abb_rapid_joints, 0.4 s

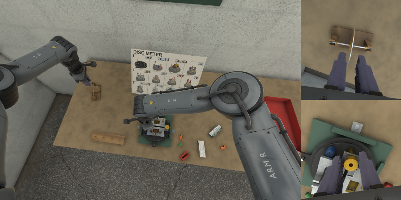R joints 92 -9 -129 87 -51 3 -113, 394 55 98, 0 0 -100, 87 50 1, 30. L joints 89 35 -126 51 -59 22 -143, 597 435 141, 0 0 -100, -96 -26 0, 20. Torso joints 548. Base. Head 7 66. Camera 219 7 837, 40 5 -91, 12 -99 0
T_ROB_R: MoveAbsJ [91.7,-8.8,-128.9,87.0,-50.7,3.3,-113.3], vmax, fine, tool0;
T_ROB_R: g_MoveTo 30.4;
T_ROB_L: MoveAbsJ [88.8,35.3,-126.3,50.5,-59.3,21.8,-143.2], vmax, fine, tool0;
T_ROB_L: g_MoveTo 19.8;
Set_torso [547.6];
Set_base [0.0,0.0,0.0];
Set_head [7.0,66.0];

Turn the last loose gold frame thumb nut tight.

T_ROB_R: MoveAbsJ [92.3,-9.1,-129.6,87.3,-49.8,4.0,-142.5], vmax, fine, tool0;
T_ROB_R: g_MoveTo 12.4;
T_ROB_L: MoveAbsJ [89.3,35.3,-127.3,51.1,-58.8,22.2,-142.6], vmax, fine, tool0;
Set_torso [546.5];
